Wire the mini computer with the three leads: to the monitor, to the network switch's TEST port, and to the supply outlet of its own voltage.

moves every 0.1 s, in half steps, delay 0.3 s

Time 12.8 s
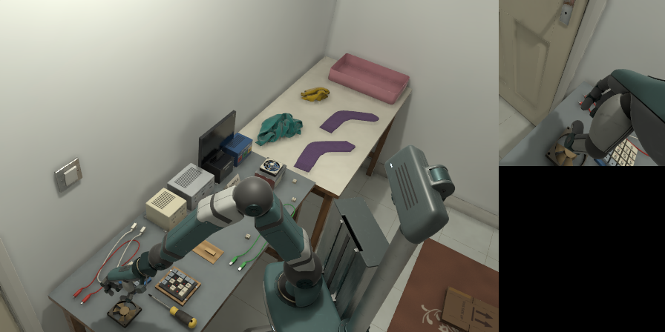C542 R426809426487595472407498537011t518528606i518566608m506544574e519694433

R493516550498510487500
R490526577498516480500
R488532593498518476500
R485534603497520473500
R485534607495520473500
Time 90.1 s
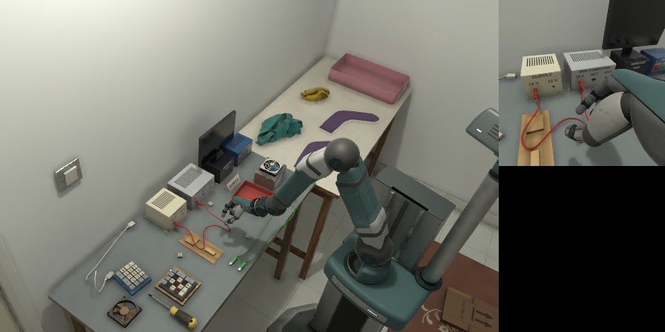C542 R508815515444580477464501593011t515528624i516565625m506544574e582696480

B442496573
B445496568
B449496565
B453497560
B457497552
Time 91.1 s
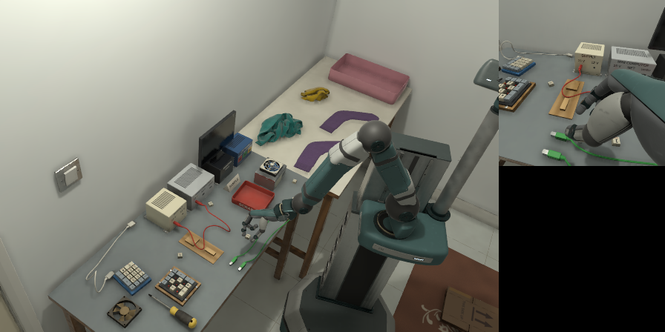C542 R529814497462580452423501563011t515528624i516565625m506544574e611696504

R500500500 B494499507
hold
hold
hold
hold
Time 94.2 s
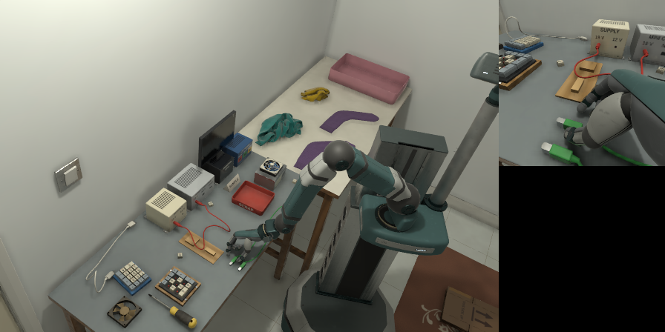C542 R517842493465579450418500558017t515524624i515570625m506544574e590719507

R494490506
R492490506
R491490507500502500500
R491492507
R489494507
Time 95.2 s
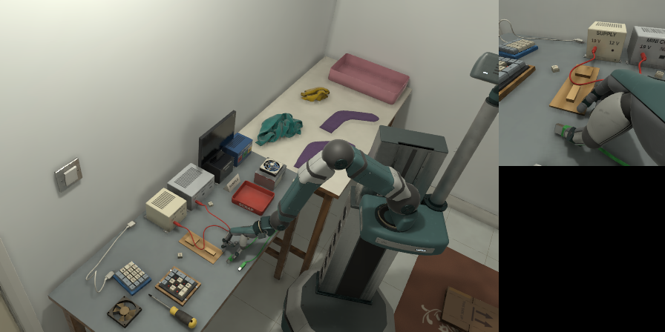C542 R512841497463579451420500560017t515524624i515570625m506544574e590720509

R517492489
R512494491500498500500
hold
hold
hold
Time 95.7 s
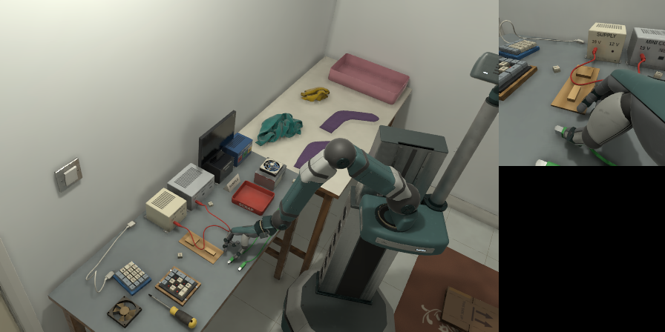C542 R514839495464579450419500559017t515524624i515570625m506544574e591718509

R517492493
R532484488500498500500
R534482489500496500500
R527484488
R516492491500498500500
R506498496
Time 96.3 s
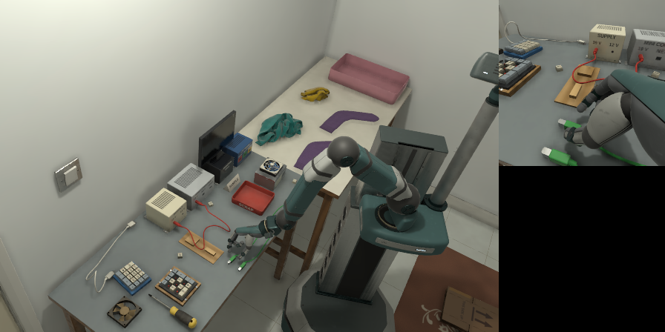C542 R519837494464579450419500558017t515524624i515570625m506544574e593716508

hold
hold
R499510496
R499520491500498500500
R499522491
R499516496
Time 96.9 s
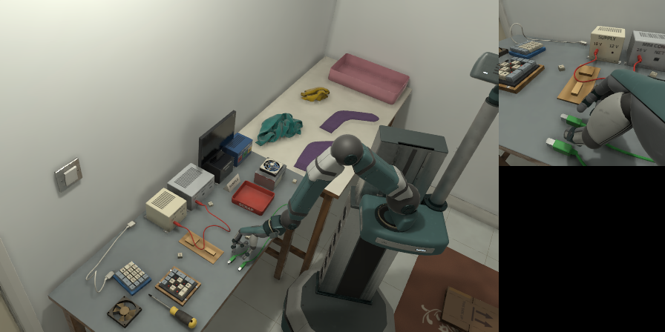C542 R522835493465579450418500557017t515524624i515570625m506544574e595713507

R501514498
R498512499
R494506504
R491506507500502500500
R488506511t498500500
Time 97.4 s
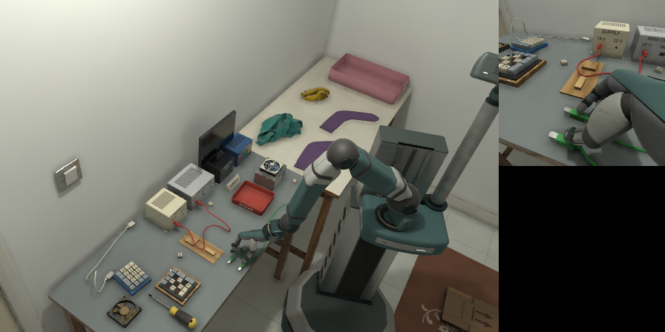C542 R522840491465579449417500556017t515524624i515570625m506544574e592717506

R488508511
R491510507500502500500
R491510507t498505500i499501500
R491508507t499505500
R494508506t500505500i500501500
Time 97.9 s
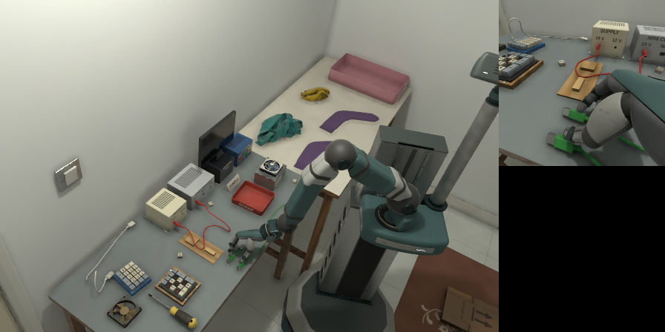C542 R519841493465579450418500557016t516525624i515569625m506544574e591718507

R494508506500502500500t501501500i501498500
R491508507t501504499i501494499m500500498
R491504507t501508498i501490498m500500497
R494502506t499502500i499497500m500500501
R494500504t499499501i499499501m500500502
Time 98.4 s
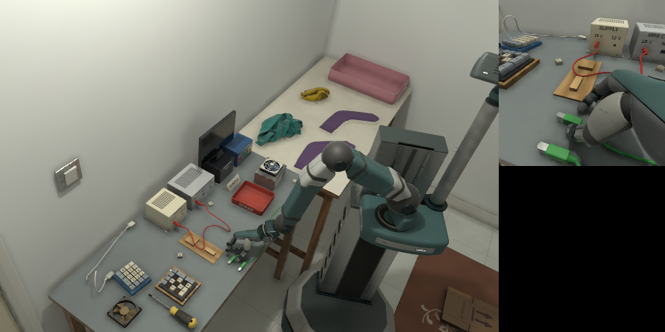C542 R517843494464579450419500558012t515530624i515570625m506544574e589721508

Ri499500501
R500502500500500500500i500501500
R500502500t500504499i500496499m500500499
Rt500507498i501492498m500500497
R496498501t500509497i501490498
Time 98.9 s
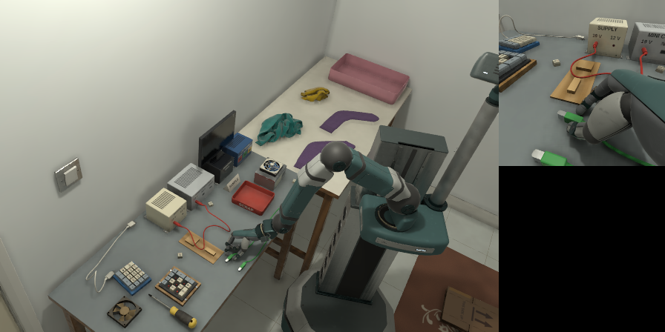C542 R515844495464579450419500559006t515533624i515565625m506543574e589722508

R491494501t500508498m500500497
R485494505500502500500t500504499i500498499m500500497
R482498509t501500500i500501500m500500497
R479500512500502500500m500500497
R479500512500502500500i500499500
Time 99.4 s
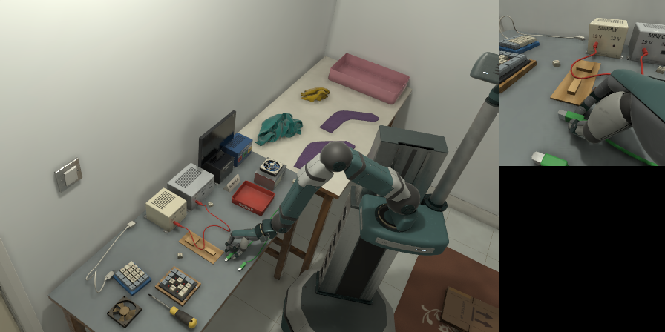C542 R514843495464579450419500559000t515537623i516560624m506543571e589722508

R481500510500502500500t500501500
R484500509500502500500
R489496507
R492492506500502500500m500500501
R491490507
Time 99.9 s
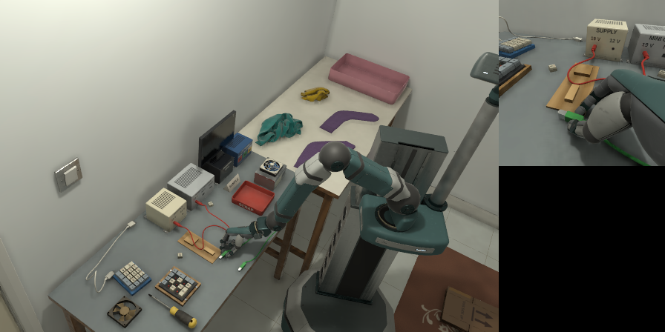C542 R509843498463579451420500561001t516536624i516560624m506543567e588723510

R491490507t500501500i500501500
R492492506t499500500m500500502
R492496506500502500500t500499500
R491498507m500500502
R491498507t500498500m500500502
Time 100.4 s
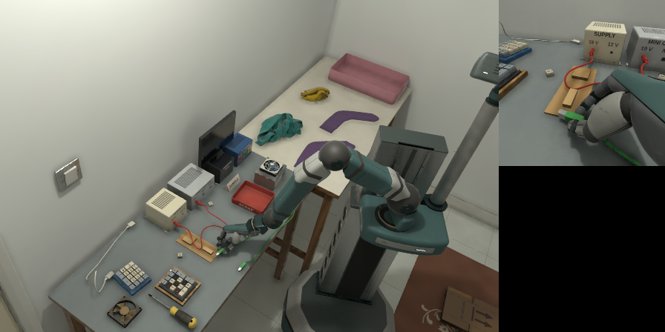C542 R506841500462579451421500562001t516536624i516561625m506543568e588722511

R492498506t500501500i500498500m500500501
R494500504t500497501i500500501m500500502
Rm500500502
Rm500500502
R500500500m500500502
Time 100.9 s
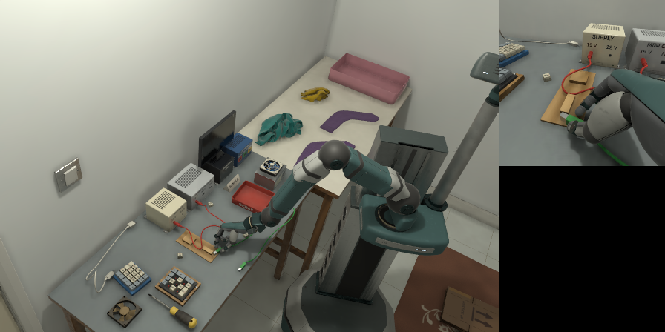C542 R503840501462579452422500562003t515534624i516562625m506543571e588723511

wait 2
R503502499496504505500
R505506498491506507500
R508510496488508511500
R508512496485510514500
R505512498487508512500
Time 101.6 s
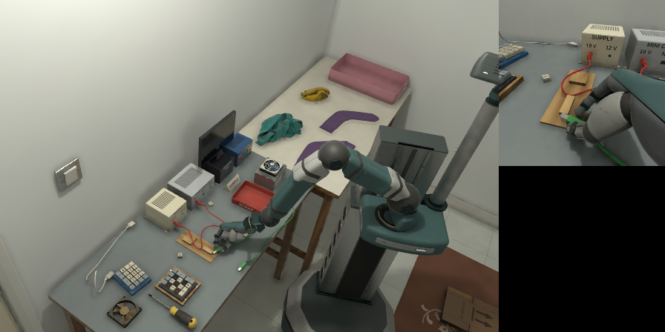C542 R503841502460578451422500563005t515532625i516562626m507543574e588723511

R505508498491506507500
R503504499
hold
R500502500500500500500
Rt500506500i500494500
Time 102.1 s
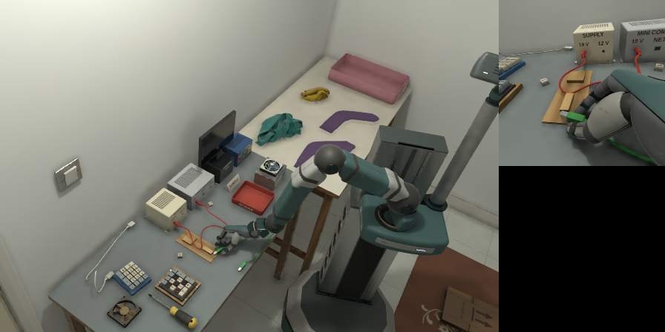C542 R504843501449568447427500569005t515532625i516562626m507543574e585728511

hold
Rt499506500i500493500
Rt500503499i500495499
Rt500507497i501492497m500500499
R501504498t501511496i502488495m500500497
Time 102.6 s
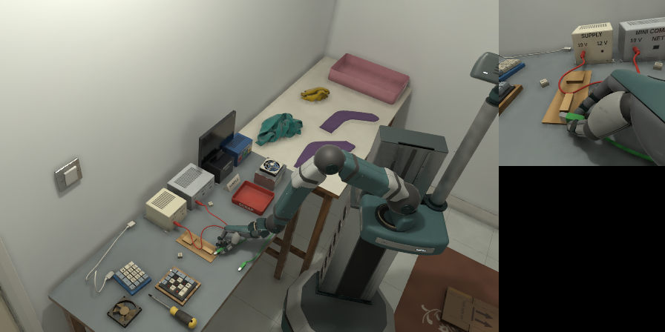C542 R504843501448567446428500569001t515535625i516560627m507543574e585728511

Rt501512496i502488495
Rm500500497
Rm500500497
Rm500500497
hold
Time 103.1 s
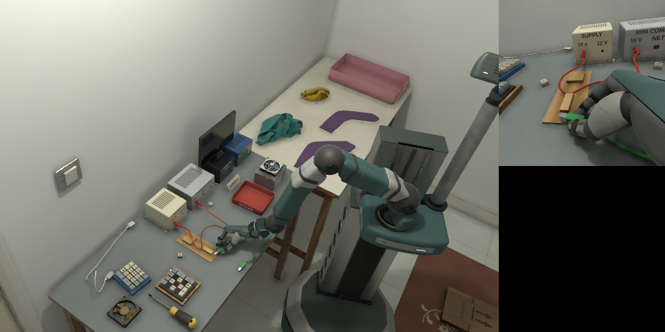C542 R504843501448567446428500569000t515536624i516558626m507543571e585728511

R503500499m500500497
R511494493501498498500
R524488487503494497500t501509497i501490497m500500497
R539488480508492494500t501506498i501494498m500500497
R550494477510488491500t501505499m500501499
R551498476510488489500
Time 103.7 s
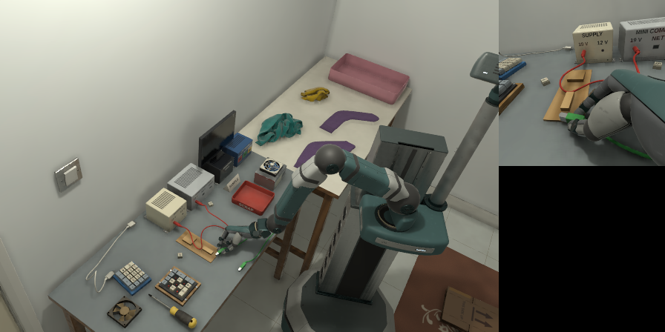C542 R506842500450568446427500568000t515536624i516558626m507544566e586727511

R546500478510488491500i501494499m500500502
R531510483506492494500t501506498i501495499
R514516490503496497500t501505499i501496499
R506514496t500501500i500498499m500500499
Rt500498500i500501499
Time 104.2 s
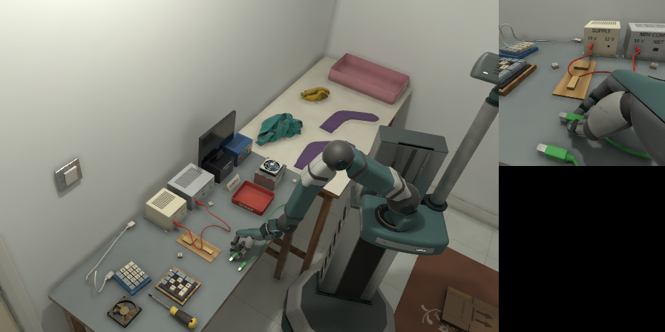C542 R519841495460576448421500561001t515535625i516559626m507544566e590720508

Rt500496500i500503500
Rt499494500i499505500
Rt499491500i499507500m500499503
Ri499504500m500498504
Rt499493500m499500507
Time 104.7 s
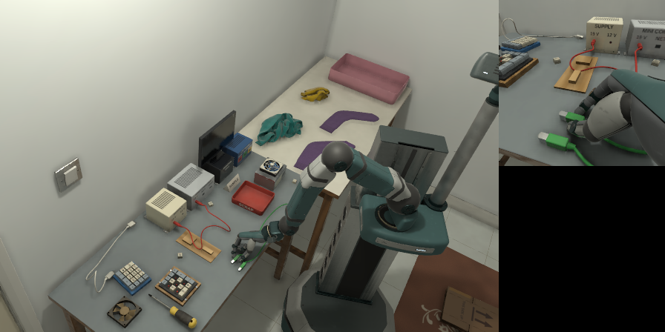C542 R520844494462577448420500560003t516534625i516561626m507544565e589721508

hold
R500500500
Rt499499500m500500502
Rm500500502
hold
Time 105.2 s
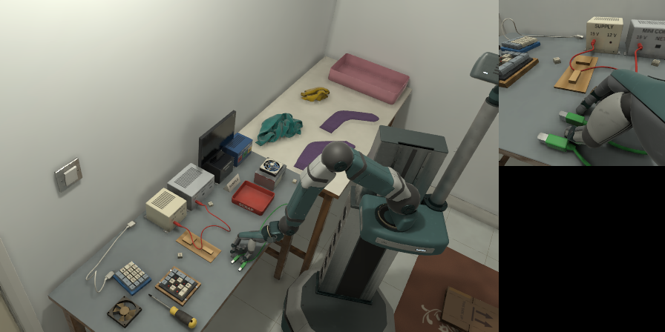C542 R520844494462577448420500560014t515526624i515566626m506543572e589721507

R500498500t500501500
R501482503
R502464507t500497500i500505500
R501454515500502500500t500497500
R495452526502504501500
R483456547503508499500
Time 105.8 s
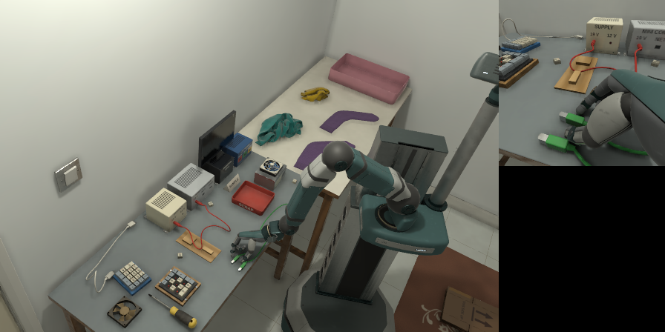C542 R520842494462577448420500560014t515526624i515566626m506543574e590719508

R473464569501512498500
R468478584501516498500
R467490592501516498500
R467496594503516499500
R466500596503516499500
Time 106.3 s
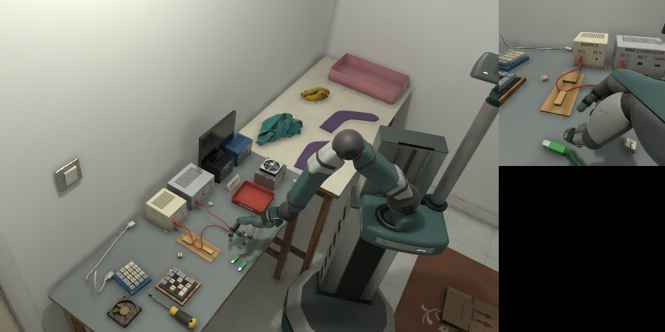C542 R517830505459577452424500565019t515523624i515571626m506543574e597711513

R466500596500516500500
R466500596500516500500
R467500599503514499500
R467500599503514499500
R469502593502514501500
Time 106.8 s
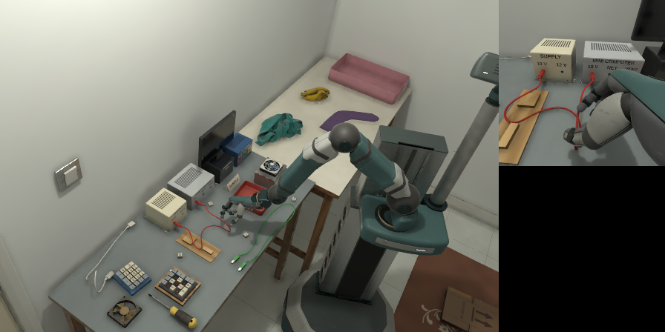C542 R507829529453578459435500576019t515523624i515571626m506543574e596713523

R471504587503512499500
R477508570501508498500
R485508548501506498500
R493504525
R499502510
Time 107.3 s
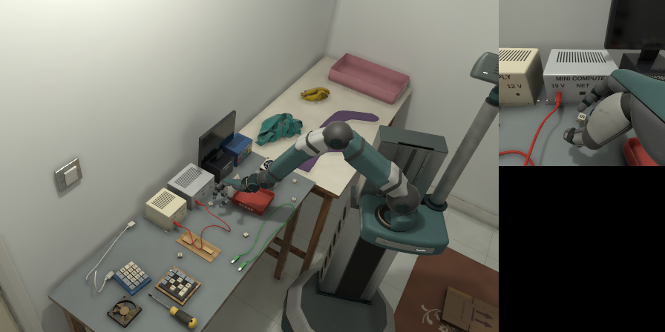C542 R498830554450580466445500583019t515523624i515571626m506543574e593720534

hold
hold
R491518501
R482536502
R482544502
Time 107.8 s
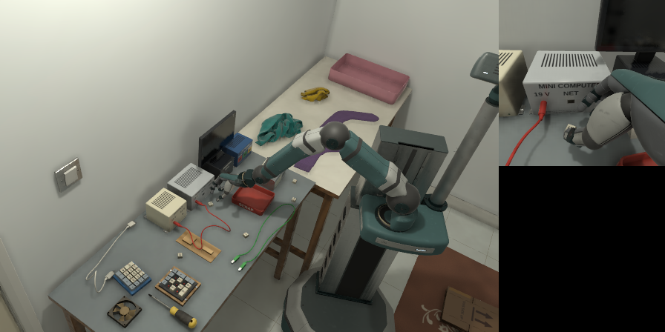C542 R496831561449580468447500585019t515523624i515571626m506543574e592723536

R487542502
R494536500
R498530499
R500518500
hold
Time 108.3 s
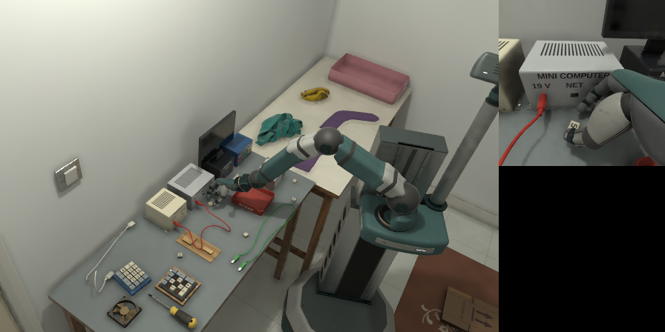C542 R492840561450580468447501585019t515523624i515571626m506543574e588731538

Rt500506500i500494500
hold
Rt500506500i500493500
Rt500505500i500492499
Rt499505500i500492499
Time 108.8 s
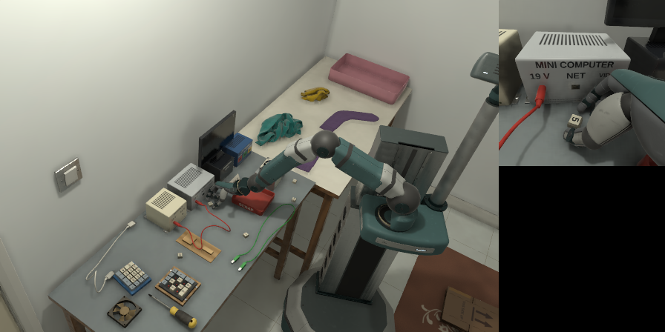C542 R492844561449580468447500585018t515523625i515570626m506543574e587734538

Ri500492500
Rt499505500
Rt500503499i501497499
Rt500505498i501497498m500500497
hold
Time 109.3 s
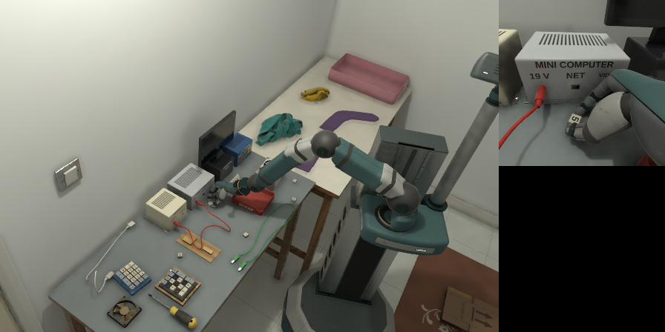C542 R492844561449580468447500585006t516530625i515561626m506543574e587734538

Rm500500497
Rm500500497
hold
hold
R495502490499500502500
R488502479498500506500
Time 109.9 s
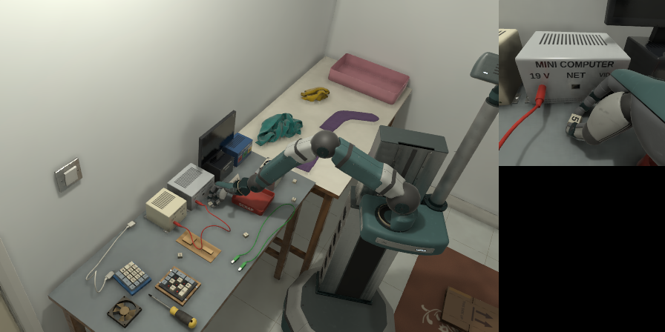C542 R492844561449580468447501585006t516531624i516560625m506544570e587734538

R485502476497500508500
R486502478498500506500t500502500i500497499m500500499
R490502486499500504500t500501500i500499500
Rt500499500i500501500m500500501
Rt500497500i500503500m500500501
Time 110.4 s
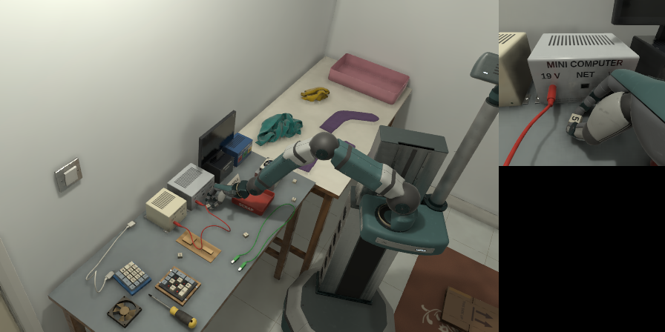C542 R489844557446577466447500585005t516532624i516561626m506544569e586735536

Rt500494500i500505500
Rt499490500i499510500m500500502
Rt499489500i499511500
Rt498491500i499509499m500500502
Rt498494500i499506499m500500502
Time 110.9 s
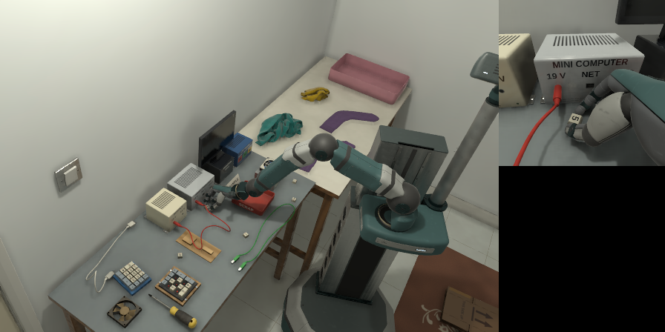C542 R488844556446576466446500584010t516528624i516564625m506544570e585735536

Rm500500502
Rt499501500i500500501m500500502
Rt500505500i501496500m500500499
Rm500500497
hold
Rt499503500m500500497
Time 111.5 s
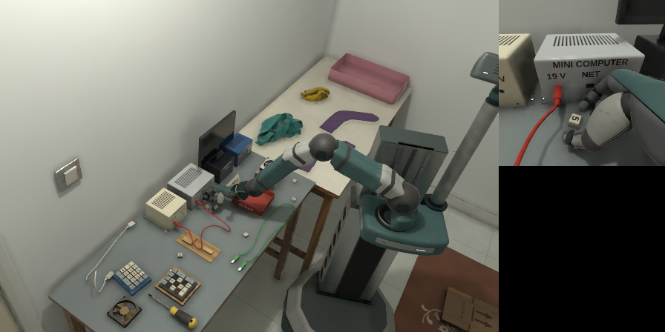C542 R488844556446576466446500584024t516520624i515575625m506543573e585735536

R500500500500500500500i500499500
Rm500500498
R502498501t499502499i500499500
R506480502i500499500
R510460501i500499500
R516448497501500498500t500499500i500501500m500500501
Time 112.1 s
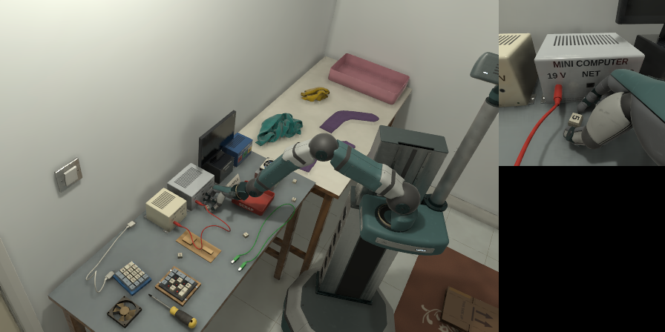C542 R489844556446577466446500584017t516525624i516570625m506544569e585735535

R517442493503496497500t499495501i499503501m500500504
R517440487509490493500t499493501i499505501m500500506
R519440477515482486500t500494501
R522444467519478483500
R529452461519474483500i500501500
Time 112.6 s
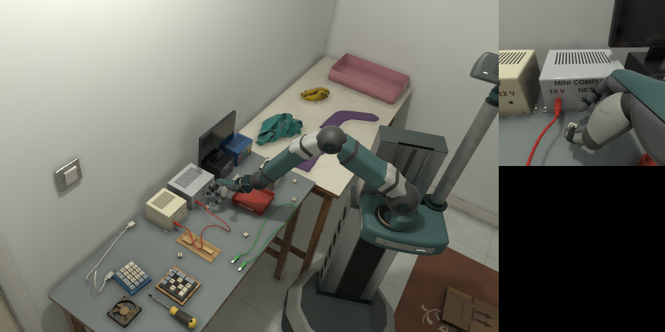C542 R492832555448578466445499583018t515524624i515572625m506543571e590726534

R533462454519474483500t500499500
R534468451517474483500
R536470447516472484500
R538472448516472484500
R534476451516472484500
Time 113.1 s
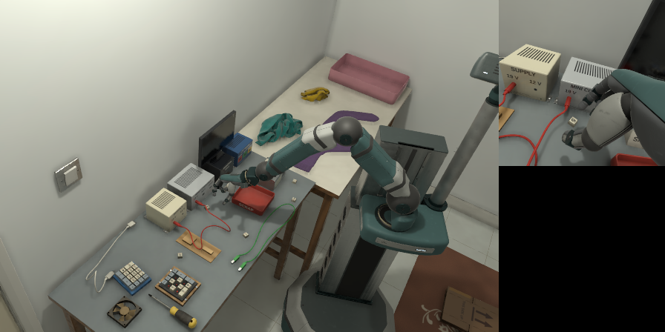C542 R501819546467590471427495568025t515519624i515575626m506543574e599711529

R531476456516472484500
R524478462515472486500
R520478469515474488500
R512484477512478489500
R508488484507486492500
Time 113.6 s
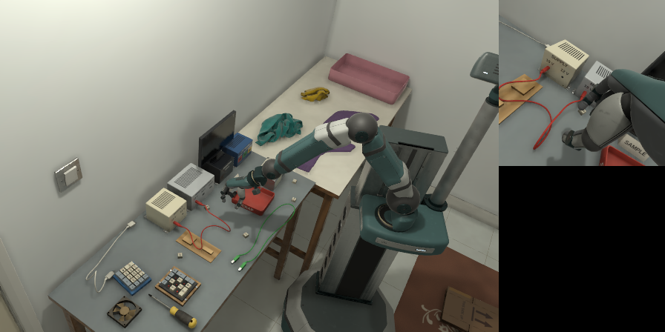C542 R511812534487597480411497546025t515519624i515575626m506543574e607702523

R503494491503492497500
hold
R501500498500500500500
R500500500
B500500499
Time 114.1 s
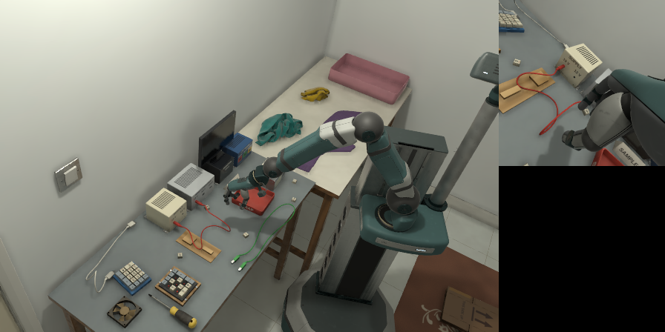C542 R515809529495599488405500532025t515519624i515575626m506543574e610699520

B503500494
B507500485
B512500474
R500500500 B516499463
B521499453
B525499446
R500500500 B528498439
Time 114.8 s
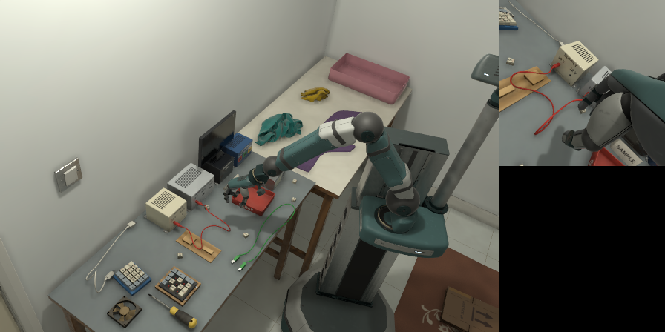C542 R514809533495599488407500536025t515519624i515575626m506543574e610699520

R499500502 B531498432
B533498428
B534498425
B535497422
B536497422
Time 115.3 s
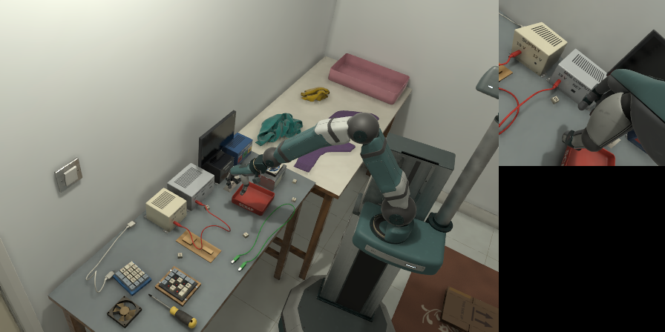C542 R515809552492599489417500556025t515519624i515575626m506543574e606699518

B535497425
B533498428
B531498432
B529498437
B526498444
